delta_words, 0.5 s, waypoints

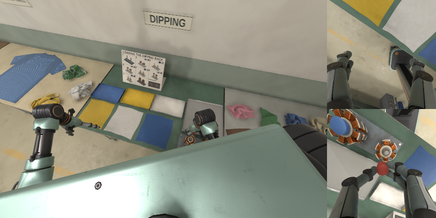R 191 693 210, 0 100 0, -96 0 -27, 17, tips 0 -17 146, 12 18 147, -12 16 147. L -478 640 209, 0 100 0, 97 0 23, 126, tips 0 75 145, 12 -74 147, -12 -74 147. Base. Camera 874, 0 88 48, 100 0 0

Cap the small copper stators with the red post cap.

R left 6 down 13 near 33 cw 2 close 15t500515494i500487495m500488496 L right 0 B500500500
